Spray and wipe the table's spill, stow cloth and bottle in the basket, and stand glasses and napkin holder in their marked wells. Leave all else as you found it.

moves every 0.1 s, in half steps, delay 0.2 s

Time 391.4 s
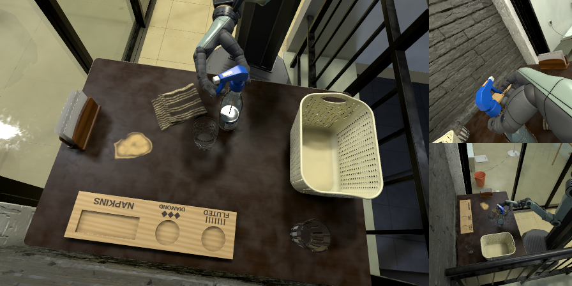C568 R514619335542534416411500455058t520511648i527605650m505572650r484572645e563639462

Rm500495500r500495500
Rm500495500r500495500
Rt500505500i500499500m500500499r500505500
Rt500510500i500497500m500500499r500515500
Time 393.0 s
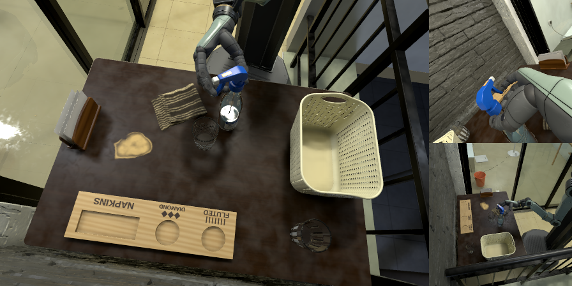C568 R514617335542534416411500455046t518518648i528603650m505563650r484578645e561639460

R464492520510502474500
R462498513511502470500
R465504506512502468500
R468508501514502469500t504508499
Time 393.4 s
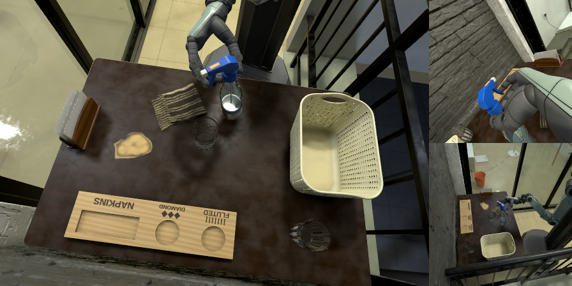C568 R508613339546532417411517457046t518518648i527603650m505563649r484578645e557639454

R474512496516502469500
R475514492516502467500
R476518490516502467500
R476520488516502469500
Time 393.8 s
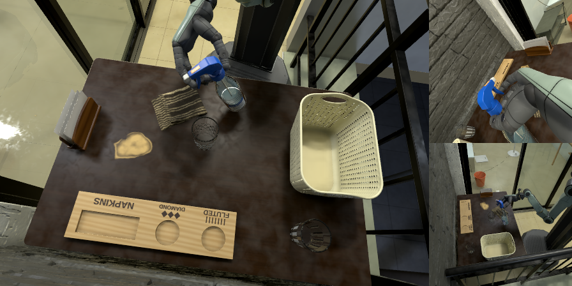C568 R502615339552528419418542462045t518518648i527603650m505563649r484578645e548639447

R479520485516502469500
R480520483516502469500
R481524481516500469500
R481524481515500471500
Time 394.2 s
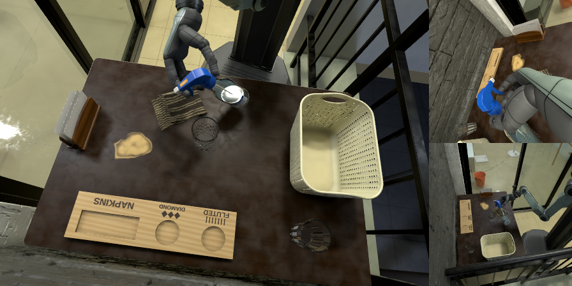C568 R498619336557524421429562468045t519519648i527603650m505564650r484578645e542637441

R482522484514502477500
R487516489509502484500
R494508494
Rt504507500m500496498
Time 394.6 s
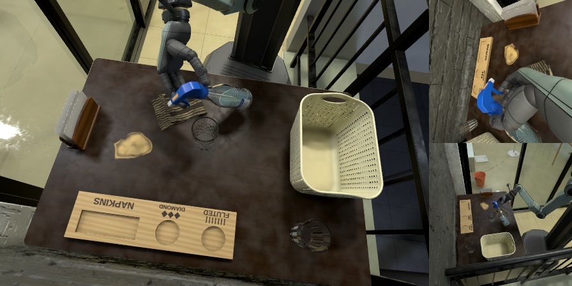C568 R493625332561520423444580476045t519519648i528602650m505564650r484578645e534634435

R500498500503500499500
hold
hold
hold
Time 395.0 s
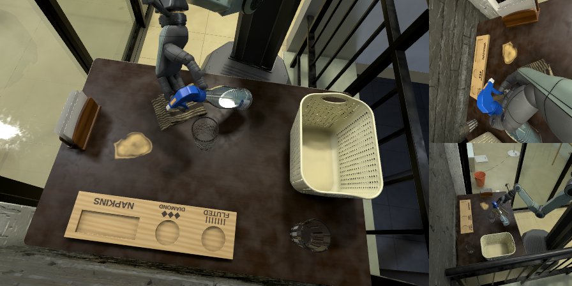C568 R493625332561520423445581478045t519519648i528602650m505564650r484578645e533634434

R499500502501500498500
Rt505511499i499492500m501495498
Rt505523496i499486499m501492496
Rt506535492i499478498m501488494
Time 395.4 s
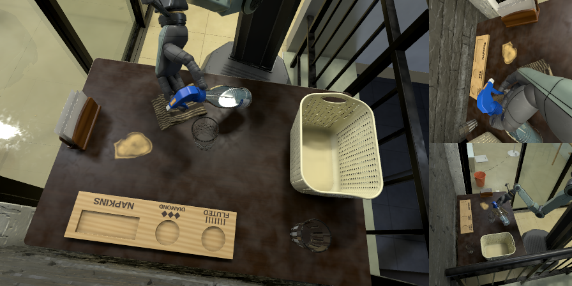C568 R493625332561520424446581478045t519519649i528602650m505564650r484578645e533634434

Rt506537490i499478497m501487492
Rt506539489i499478497m502481491r500499500
Rm503478490r500495500
hold
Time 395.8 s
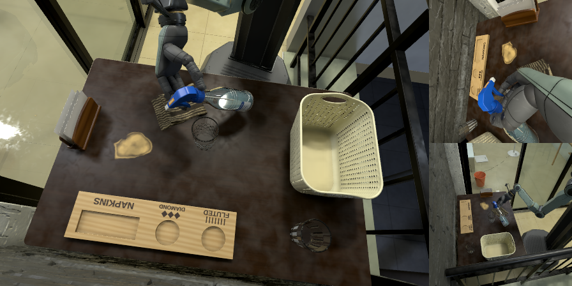C568 R493625332561520424446581478037t520524648i526594650m504566651r484578645e533634434

Rt505537489i501484498m504478489
hold
hold
hold
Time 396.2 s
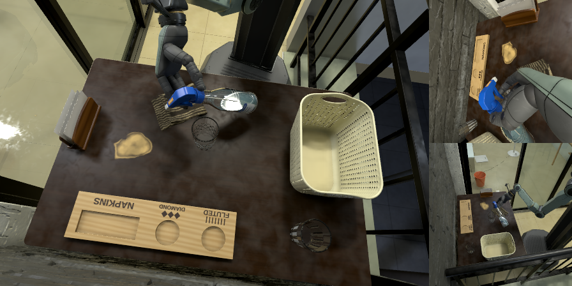C568 R493625332561520424446581478035t521524649i526592650m504564651r484573645e533634434

Rt503537489m502479488
hold
R500500500499498497500
R497506503498492499500
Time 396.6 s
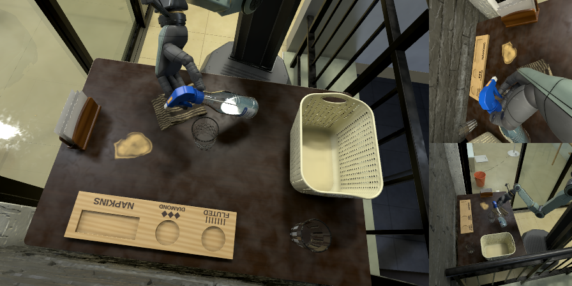C568 R493625332561520424446581478035t521524649i527592650m505564652r484573645e533634434

R492512506497488503500
R491514508497484503500
R491514508497484503500
R491514508497484503500t502537489m503479488
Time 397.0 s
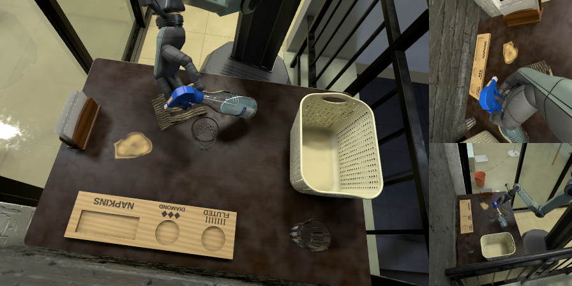C568 R492627333566520427446579473035t521524649i527592650m504564651r484573645e531633434

R493514508497484503500
R494512506497484503500
R494510506497488503500m503478487
hold
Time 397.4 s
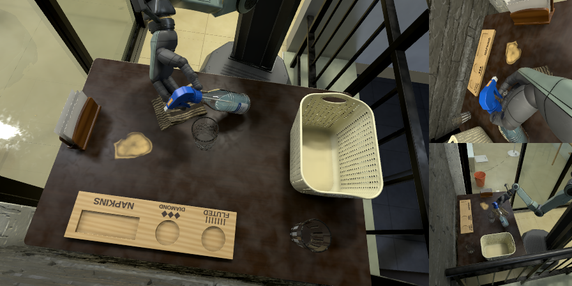C568 R491630334573521435447577465035t520524649i527592650m504564651r484573645e529633433

hold
hold
R500500500
Rt502533491i499486498m502482490
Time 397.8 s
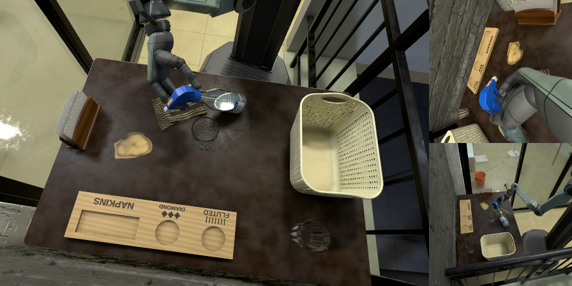C568 R490632335576521439447575461035t520524649i527592650m505564652r484573645e528632433

Rt500526494i499491499m502483491
Rt500520496i499494499m502485492
Rt499516497i500495499m502486492
Rt499514498i499495499m500488494
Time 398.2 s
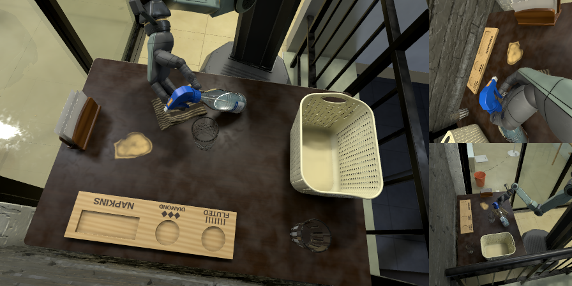C568 R490632335576521438447575461036t520524649i527594650m505564651r484573645e528632433

Rt499513498i499494499m500490495
R500500500500498500500t499512498i499494499
Rt500512498m501492496
Rt500511498
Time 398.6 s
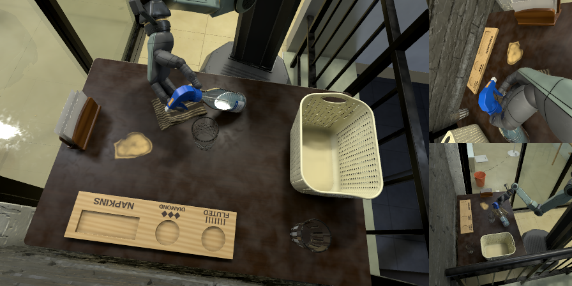C568 R490632335576521438447575461040t519521649i528598650m505561651r484573645e528632433

Ri499494500
Rm500493497
Rt500511499
Rm500494497
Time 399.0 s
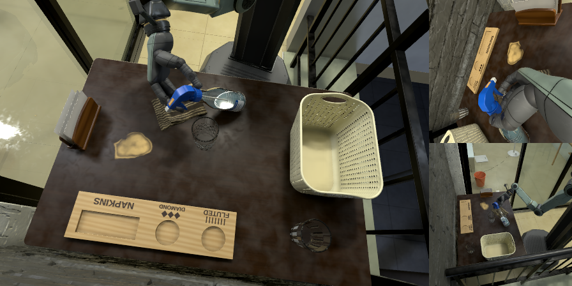C568 R490632335576521439447575460041t519520649i528599650m506561650r484573645e528632433

hold
hold
Rt500514498i498491500m501493496
Rt501526495i498484499m501490494
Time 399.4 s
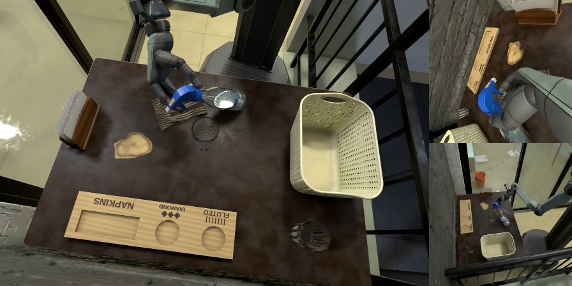C568 R490632335576521439447575460041t519520649i528599650m505561650r484573645e528632433

Rt503539490i498477497m502486492
Rt503542488i499477496m502485491
Rt504542487i500478496m503482490r500499500
Rt504538488i500479496m504482490r500496500
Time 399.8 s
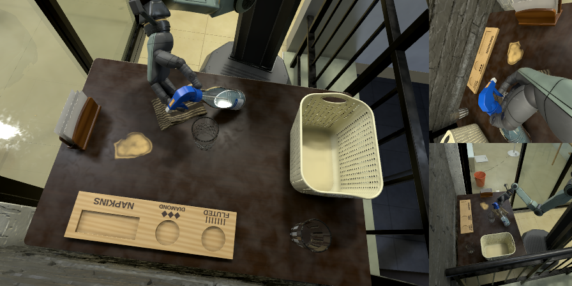C568 R490632335576521439447575460037t519522649i526595650m504561651r484573645e528632433

Rt504529490i500481496m501493497r500495500
Rt500511496i500491498m500504501r500492500
Rt496477510i501508504m499516508r500499500
Rt496479510i501505503m499514506r500497500
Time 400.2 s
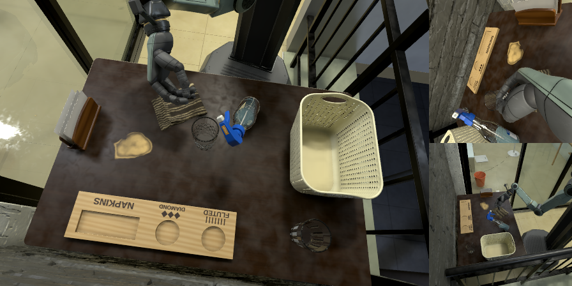C568 R490632335576521439448575460000t523561639i526574647m506547643r484569646e528632433

Rt497484508i501502502r500497500
Rt498499502i500496500
Rt500505500
Rt500505500i500496500
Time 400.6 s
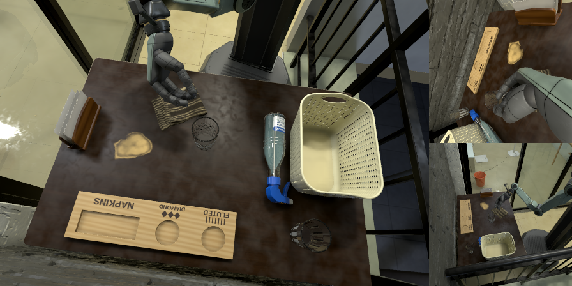C568 R490632335576521439448575460008t520542648i527578650m505561650r484564646e527632433

Rt500504500i500496500
Rt500504500i500496500
R500494500i500496500e502494501
R500500500i500496500e500500500
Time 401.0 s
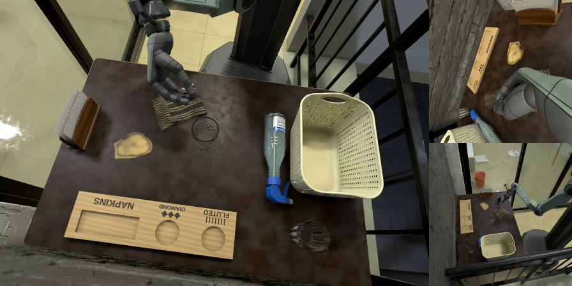C568 R490632335576521439448575460000t520548648i527572650m505562650r484563646e527632433

Ri500496500
Ri500496500
Ri500496500
Ri500495500
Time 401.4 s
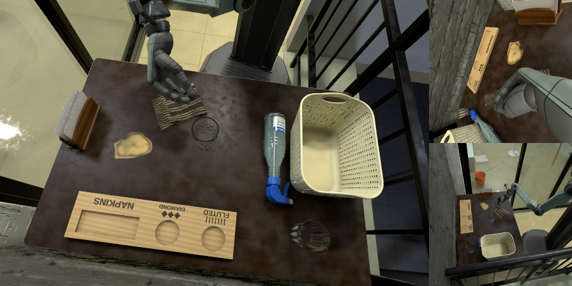C568 R490632335576521439448575460000t520550648i527568650m505562650r484563646e527632433

R500498500t500502500i500497500m500499500
R500490500t501517494i499491496m500495498e500492500
R500478500t503531486i499484492m501491495e500478500
R500464500t502518493i500491496m500496498e500464500
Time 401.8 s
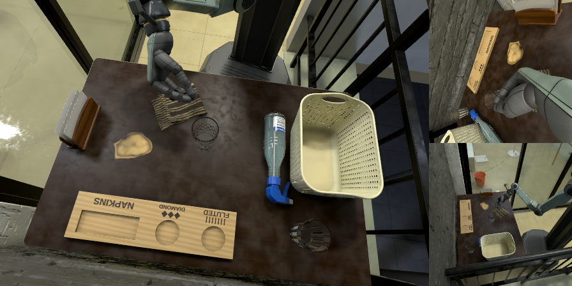C568 R490632335576521439448575460000t520550649i527564650m505562650r484563646e527631433

R500454500t502512495i500493497e498458499
R500450500t501503499i500497499m499500500e499458497
R500452500t500499500i500499500m500501500e498458499
R500458500i500499500e500458500
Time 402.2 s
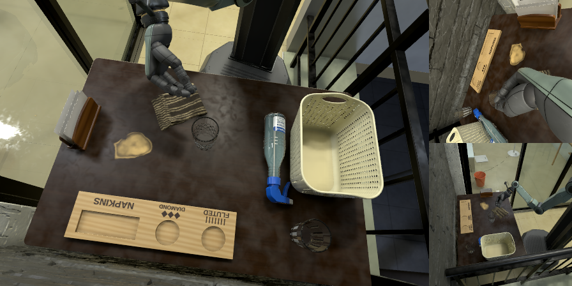C568 R490624335576521439448575460000t519554648i528565650m505560649r484563646e527625433

R500458500e500458500
R502460501t500501499e500460500
R500460500m500499500e500460500
R500460500t500502499e500460500
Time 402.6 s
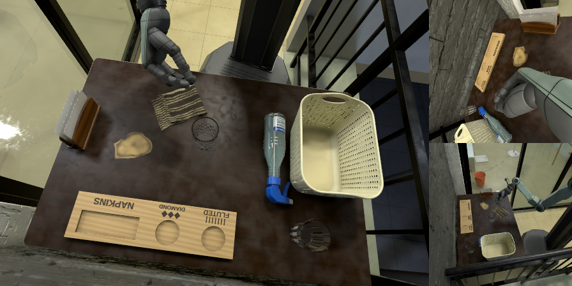C568 R490613335576521439448575460000t519552648i528566650m505561649r484563646e527614433

R500462500e500460500
R500466500e502460501
R500474500i500498499e505462504
hold
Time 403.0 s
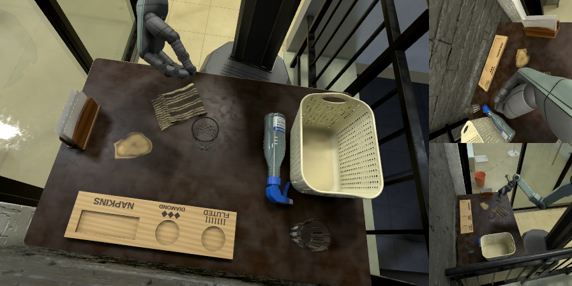C568 R490604335576521439448575460000t519551648i528566650m505561649r484563646e527605433

R500498500
hold
hold
Rt501503500i499498500
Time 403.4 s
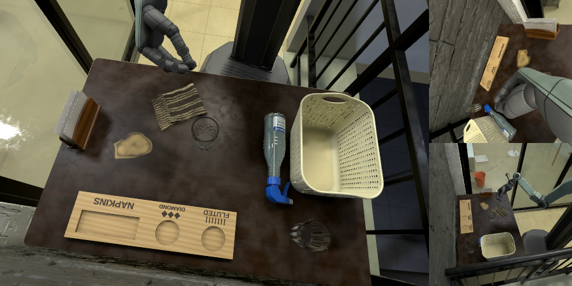C568 R490602335576521439448575460000t519551648i528565650m505561649r484563646e527602433

R502498501
R513502492505500504500t500492503i500508502m500511503r499510503
R526510479512498510500t499465505i500532504m499532505r499529505
R540516466518496516500t499449502i501549501m500555501r499552501
R552520455524496518500t500447497i499543499r501543499
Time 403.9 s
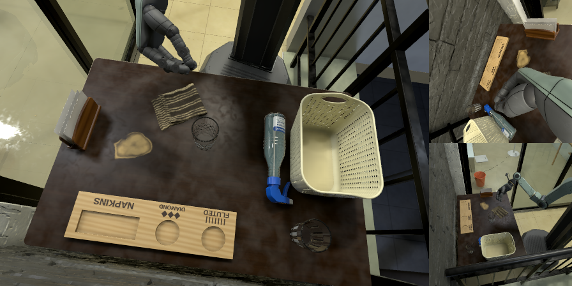C568 R491602335576523439447575462000t519551649i527566651m505563650r484564646e528602433

R557522451527496521500t501467495i500529495r502526497
R556522448526494523500m501514497r501515496
R553524452526494523500
R548524452526496523500m500505499
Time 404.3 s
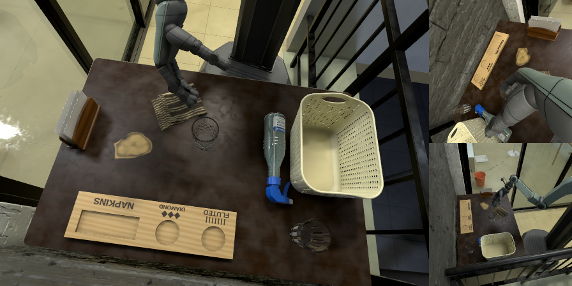C568 R501608326574543447438573472103t519495650i527617651m505616652r484615648e531601426

R547526456526496523500
R545526457526496523500
R544530461526496523500
R542530465526496523500
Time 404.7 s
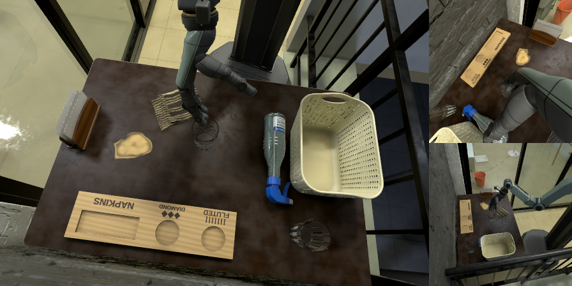C568 R513615315565567463425565485115t520490648i528623649m505623650r484624645e536597411

R541530471527496521500
R539532475527498521500
R538534480527498521500
R538534485527498521500
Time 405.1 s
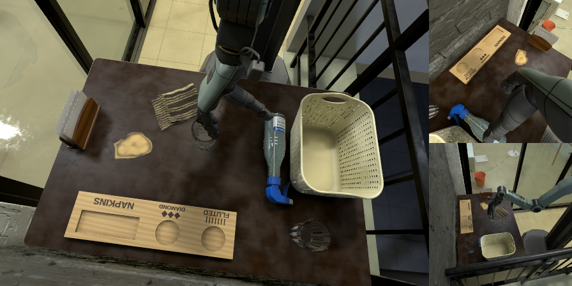C568 R522623309553582481416553496115t520489648i528623649m505623650r484624645e542591400

R539536489527498521500
R541538496527498521500
R541540504529498522500
R541540511529498522500
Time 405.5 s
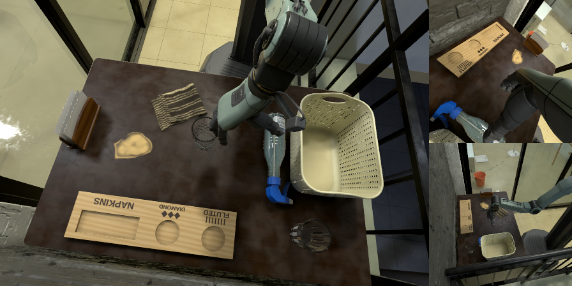C568 R530631306539592500408539504115t520489648i528623649m505623650r484624645e549586391

R542542519528498519500
R542544528526498517500
R533536527521500513500
R523526522515500511500
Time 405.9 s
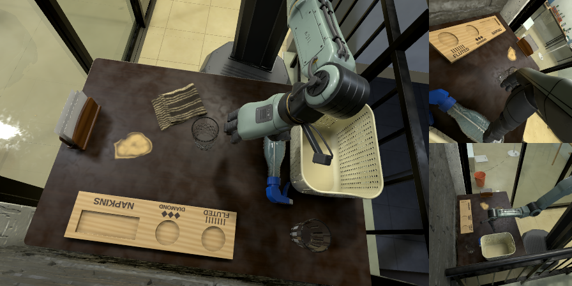C568 R538641311525595521403523510115t520489648i528623649m505623650r484624645e557581385

R511514512
R505504506502500501500
R499500502
hold
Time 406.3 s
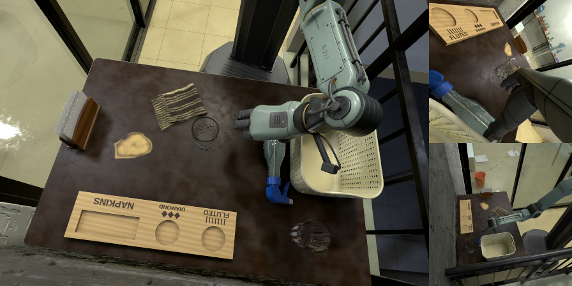C568 R542646315518594530402516511115t520489648i528623649m505623650r484624645e560580384

hold
R505514504
R512530508
R515540511
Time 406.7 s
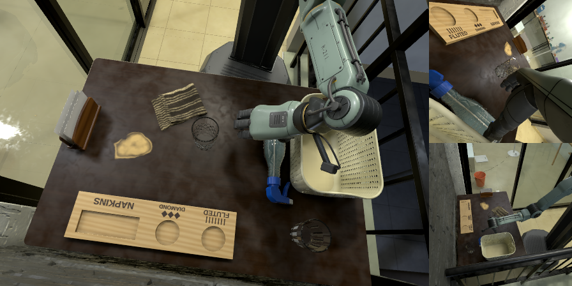C568 R542646315519593530402516512115t520489648i528623649m505623650r484624645e560580384

R515540511
R513538511
R510532509t500503501i500497501m500499500r500498500
R507528511t500507501i500493501m500496500r500494500
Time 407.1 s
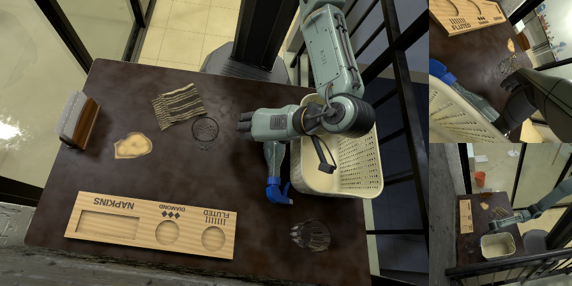C568 R545655317519593531402516512115t520489648i528623649m505623650r484624645e561581385

R505526510m500492500
R503518505t500504500m500495500r500494500
Rt500502499i500497499m500495500r500495500
Rt500501500i499500500m500499500
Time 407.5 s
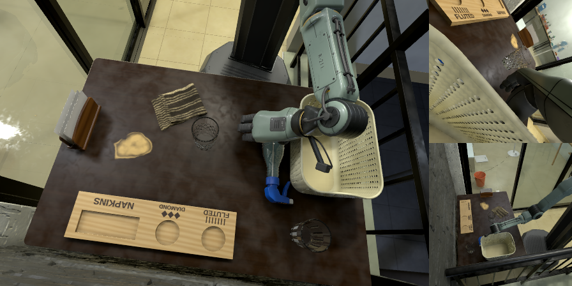C568 R547661319519593531402516512102t520496649i528616650m505618650r484618645e562582386

Rt500507501i500496500m500497500r500495500
Rt500515501i500492501m500495500
Rt501524501i500487501m500492500r500496500
R499500502t501521501i500489501
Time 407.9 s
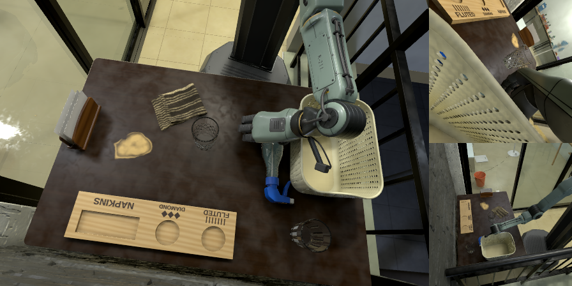C568 R547661319519593530402516512096t519499649i527614650m505615650r484613645e562582386

Rt501518499i500489500m500492500r500497500
Rt501513498i500490499m500492500r500494500
Rt501513497i500490498m500490499r500491500
Rt501516496i500485498m500486499r500490501
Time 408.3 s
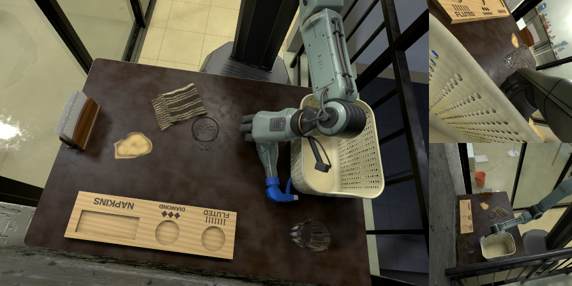C568 R547661319519593530402516512065t520520650i527601651m505607650r484610645e562582386

Rt501517496i500485498m500487499r500496500
Rt500519496i500486498
Rt499521495r500498500
hold
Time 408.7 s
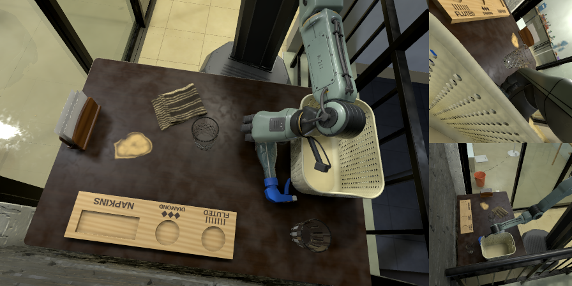C568 R547661319519593530402516512055t521522649i527594650m505598650r484601645e562582386

hold
R485484502
R472468504
R465464504496500501500
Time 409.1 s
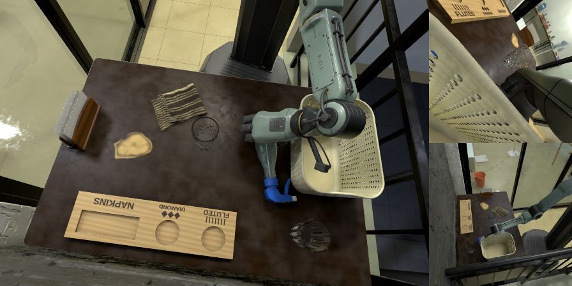C568 R547661319519593531402516512054t521523648i527594650m505597650r484601645e562582386

R467464504491502501500
R474464504482504503500
R480464502474504504500
R486468506469506505500t498520496
